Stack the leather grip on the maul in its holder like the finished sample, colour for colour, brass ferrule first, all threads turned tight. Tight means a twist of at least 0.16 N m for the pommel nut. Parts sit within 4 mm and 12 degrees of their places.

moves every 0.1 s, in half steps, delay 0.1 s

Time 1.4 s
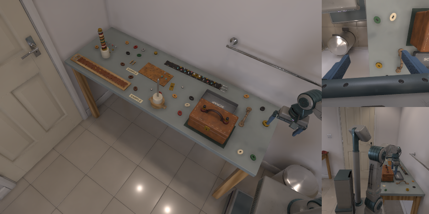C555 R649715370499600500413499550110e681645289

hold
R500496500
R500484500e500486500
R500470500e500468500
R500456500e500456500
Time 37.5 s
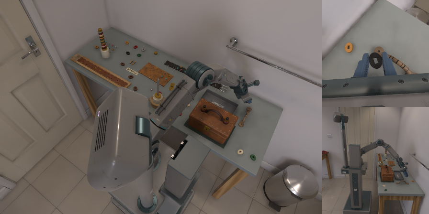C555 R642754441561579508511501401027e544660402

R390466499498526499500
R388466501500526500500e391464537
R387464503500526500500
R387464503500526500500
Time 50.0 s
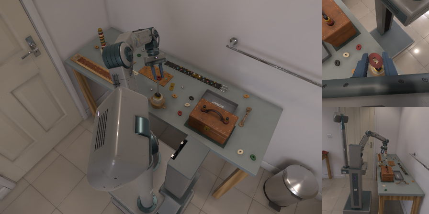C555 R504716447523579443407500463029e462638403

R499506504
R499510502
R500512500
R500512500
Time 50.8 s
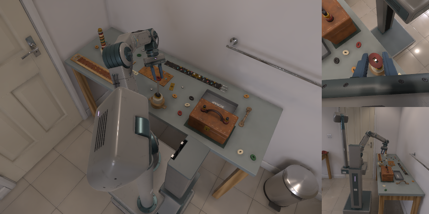C555 R503719449523579443407500462029e462640405

R500520500
R501536498
R500548500
R500564500
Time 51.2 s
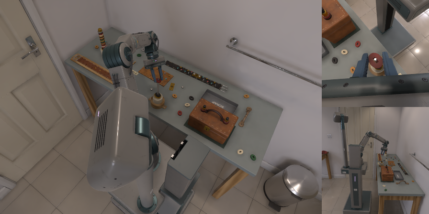C555 R503724448523579443407500463029e462641406

R500578500
R500584500
R500584500
R502576501e488538528
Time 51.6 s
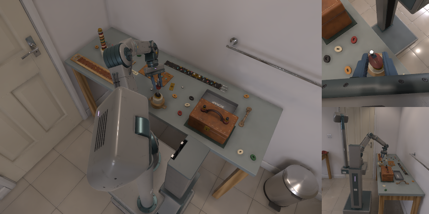C555 R503740448523578443407500463029e460647412

R502566501
R500548500
R500530500
R500514500
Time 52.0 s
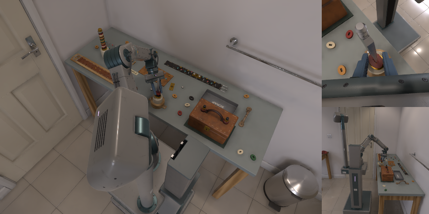C555 R503752448523579443407500463029e459654417

R500504500500500500516
hold
hold
hold
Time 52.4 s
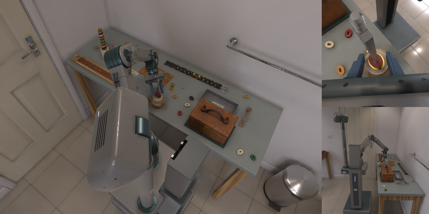C555 R503753448523579443407500463045e459655418

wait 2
R494478515
R488456530
R486432536
R492418531
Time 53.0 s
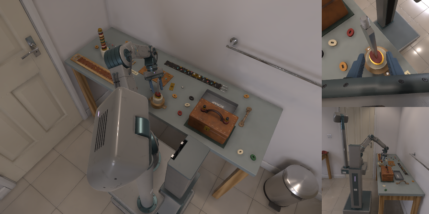C555 R502748452523579443407500463045e459654417

R502402515500504500500
R514394495500506500500
R529396479500508500500
R542406468500510500500
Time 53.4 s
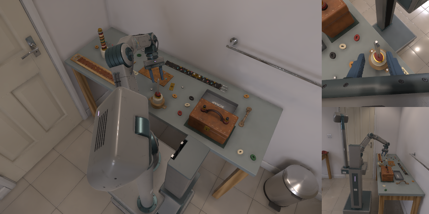C555 R503727454522579443406500465045e462647413

R561430457500514500500e529462470
R577456446500518500500
R587484439498522499500
R590504435498522499500
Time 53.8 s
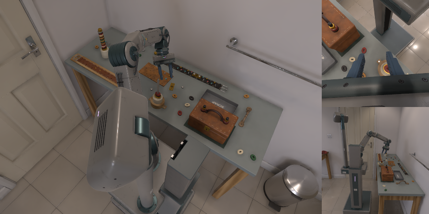C555 R516714445515579441403500475045e468639406

R592514436500522500500
R590514437500522500500
R592512436500522500500
R590514437500522500500e546506513
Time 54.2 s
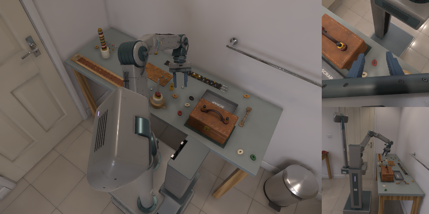C555 R535717432505579439400500491045e477637405

R591514438500522500500e548510515
R590514437500522500500
R591514438500522500500
R590514437500522500500
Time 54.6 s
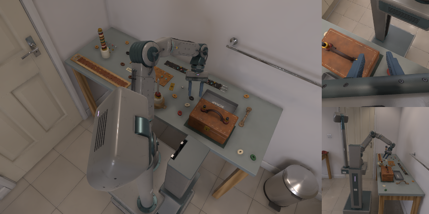C555 R554720418495579439400500507045e488638408

R590514437501522498500
R591514438501522498500
R591512438500522500500
R591514440500520500500e580536511
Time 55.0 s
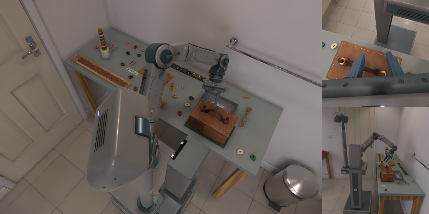C555 R573723405485579440403500523045e502642410

R591514440498520499500
R589514439499522498500
R589520439501522498500
R587528441501520498500
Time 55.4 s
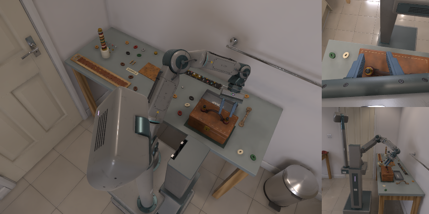C555 R591726393476579443408500538045e520650412

R583544446500520500500
R578558449500518500500
R571572453500516500500
R563580459501514498500e575578483
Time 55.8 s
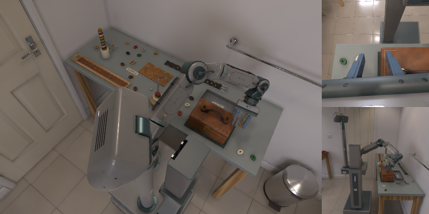C555 R608736381468579447414500551045e540662408

R556590463501514498500
R551594466500512500500
R546592469500510500500
R540586474501508498500
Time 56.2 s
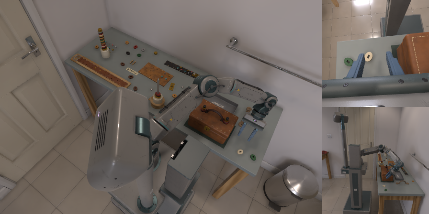C555 R619754374463578450419499559045e555678403

R530566481501506498500
R520544487501504498500
R510520494
hold
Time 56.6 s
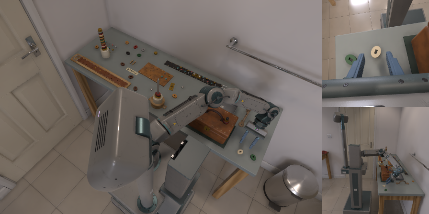C555 R625766370462579452422500562045e564690397

R500500500500500500500
hold
hold
R489516489
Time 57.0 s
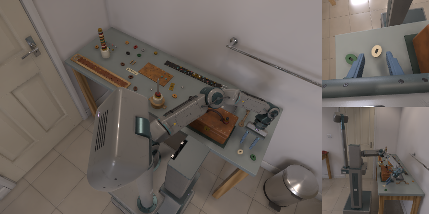C555 R625767370462579452422500563045e564691397

R479534478
R474544472
R478542475
R484534483
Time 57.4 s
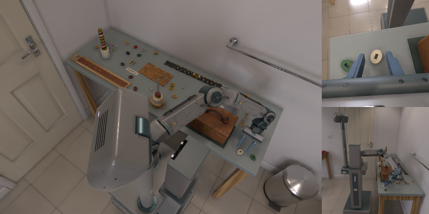C555 R621774366462579452422500563045e563691398

R492524492
R499512498
hold
R500500500
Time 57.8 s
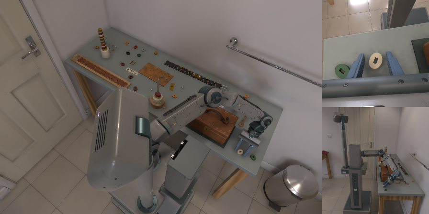C555 R620778364462579452422500563045e563692399

R500500500500500500477
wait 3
R500500500500500500492
hold
hold
R503474505500500500490
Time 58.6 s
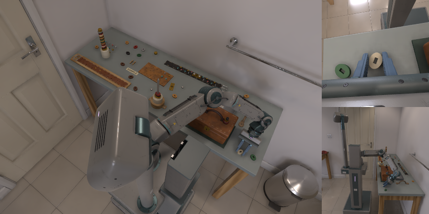C555 R620778364462579452422500563028e563693399

R505446512
R497422520500494500500e475454516
R482414522500488500500e459440528
R468404527500482500500
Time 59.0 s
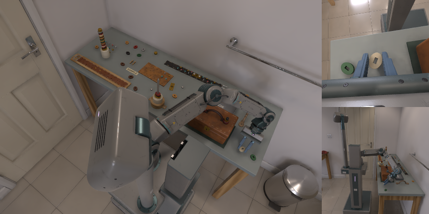C555 R620769366462579452421500561028e561687400

R459400528500478500500
R454400531499476502500
R449404534499474502500
R442412538499470502500
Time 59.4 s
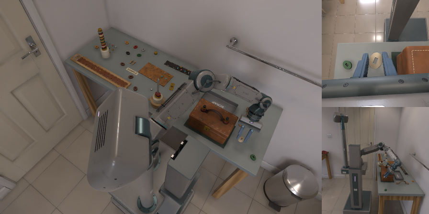C555 R613749372470579447413500549028e548670406

R435424542500466500500
R429434549498462499500e392428516
R428442551498462501500e392434510
R428458551499460502500e396442501
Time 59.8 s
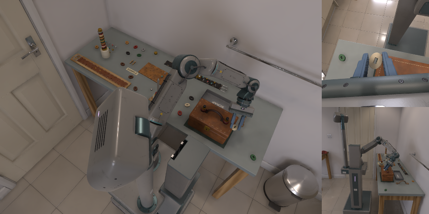C555 R600733381484579441404501527028e527653410

R431474550499462502500
R428484551500462500500
R430488553500462500500
R428490553500460500500
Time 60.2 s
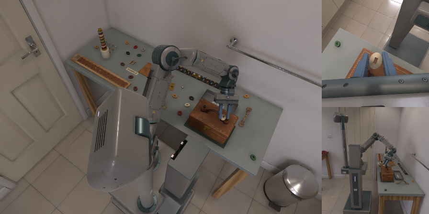C555 R585726392501579438400500499028e507642409

R430490553499462502500
R430490553499462502500
R430490553499462502500
R430490553500462500500
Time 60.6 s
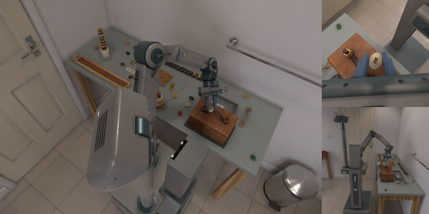C555 R571724403518579441404500471028e491634403

R429488555500462500500
R429490555500460500500
R427490555499460502500
R427490555499462502500
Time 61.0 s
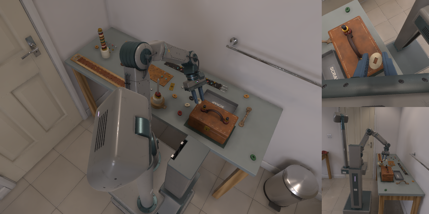C555 R556722414534579448416500446028e480629395

R429488557500462500500e463486467
R429490557500462500500e465488470
R429490557500460500500e471490469
R429490557500460500500e476492473
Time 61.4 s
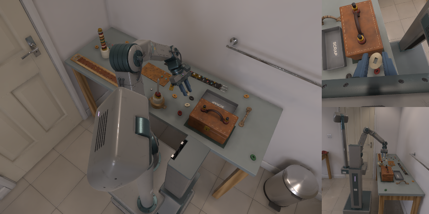C555 R541719426547579459434500425028e472625387

R427490557500462500500
R424490558500462500500
R427490557499462502500
R432490554499462502500
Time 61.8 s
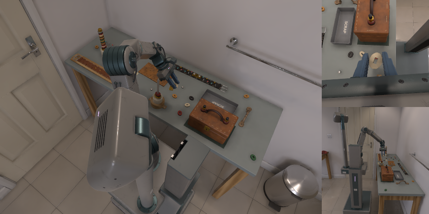C555 R526717438556578474458500409028e468624383

R437490549500466500500
R453494537500476500500
R468496525500484500500
R486498513
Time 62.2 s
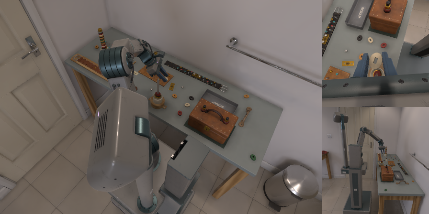C555 R513715447561579487480500402028e465624380

hold
hold
hold
hold
R487504501
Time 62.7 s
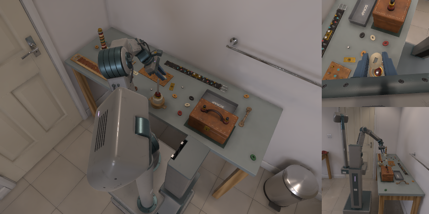C555 R511715449561579489483500401028e464624380

R474506503
R470506504
R476506504
R485504502
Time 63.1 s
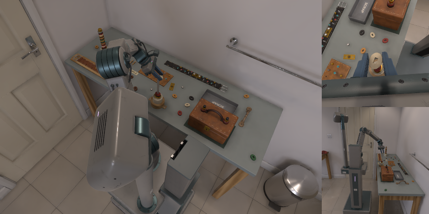C555 R506716450561579489483500401028e463624381

R491504502
R496506501
R500510500
R500512500
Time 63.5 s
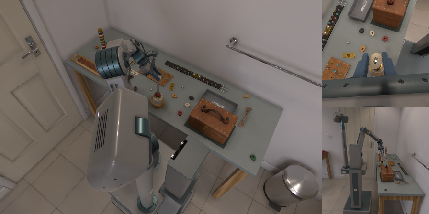C555 R505717450561579489483500401028e462625381

R500510500
R500506500
hold
hold
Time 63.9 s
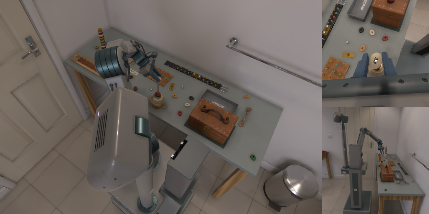C555 R505719450561579489483500401028e461626382

hold
R500508500
R500518500
R500532500
R501544498
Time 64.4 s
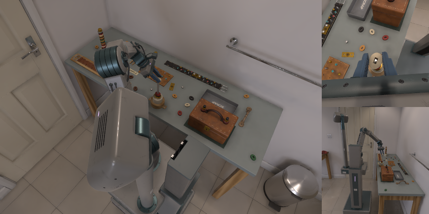C555 R505721450561579489483500401028e461626383

R500562500502500501500
R500574500
R500580500
R500578500
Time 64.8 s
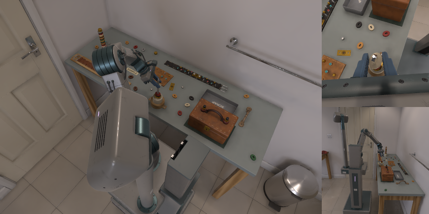C555 R505735450561579490483500401028e457630389

R500572500e471538540
R500562500
R500544500
R500528500
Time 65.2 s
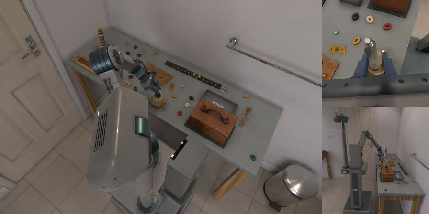C555 R505749450561579489483500402028e451638397

hold
R500504500500500500516
hold
hold
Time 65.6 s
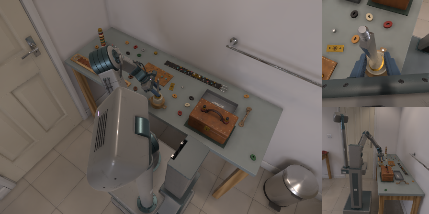C555 R505752450561579490483500402044e450640399

hold
R498496501
R482478504
R470458504
R466434503500504500500
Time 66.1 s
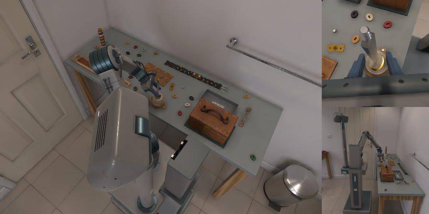C555 R504750450561579489483500402044e450639398

R477418500500510500500
R502404494499520502500
R525404486501530504500
R542422482501536504500
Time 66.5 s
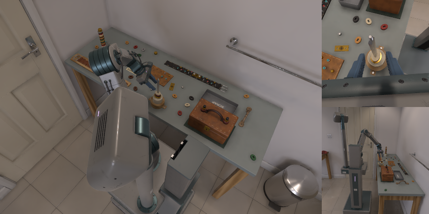C555 R499734450559579486476500403044e454632390

R546448481501538504500
R546474481501540502500
R546494481501540502500
R546510481503538503500
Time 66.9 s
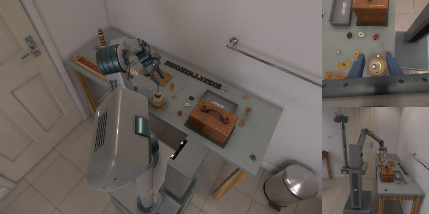C555 R508722447551581472451500413044e461629389

R546518481503538503500
R545522481503538503500
R545524481503540503500
R546532483503538503500
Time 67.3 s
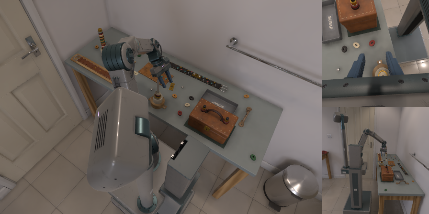C555 R518725443540583461429500429044e465631395

R546544483503538503500
R541570486503536503500e518540557
R539590486504534501500
R537602487504530501500
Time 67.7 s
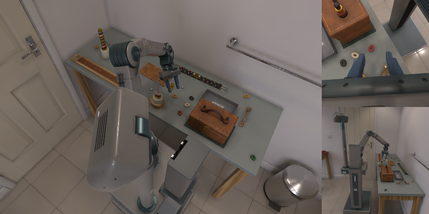C555 R527734439526585454413500451044e470637405

R534604489504530501500
R532600488504528501500
R529592491504524501500
R523568492504518501500
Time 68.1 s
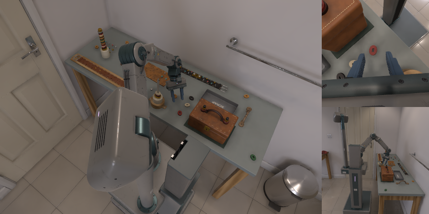C555 R534756437515586451404500471044e476649418

R514544495502512499500
R507520498502506499500
hold
hold
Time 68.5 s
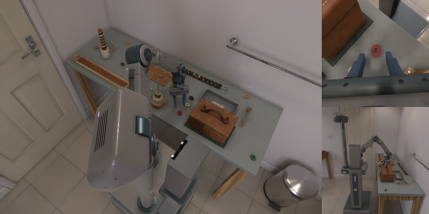C555 R537766436510586451402500481044e481656423

hold
hold
hold
R501520488
R502540476
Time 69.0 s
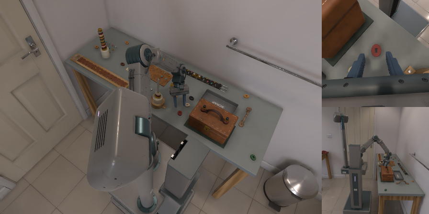C555 R537766436510587451402500481044e481655423

R504550470e502526517
R505546474
R503538482
R503526488
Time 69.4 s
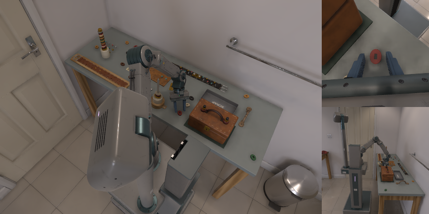C555 R538775431510587451402500481044e481660426

R501514496
hold
hold
R500502500500500500477
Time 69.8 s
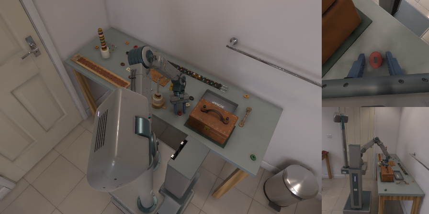C555 R538778429510587451402500481044e482661427

hold
hold
hold
hold
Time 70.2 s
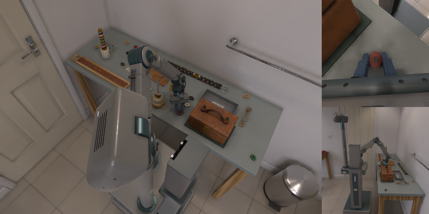C555 R538778429510587451402500481027e482661427

R501502498500500500492
hold
hold
R498478506500500500490
R494452513500498500500
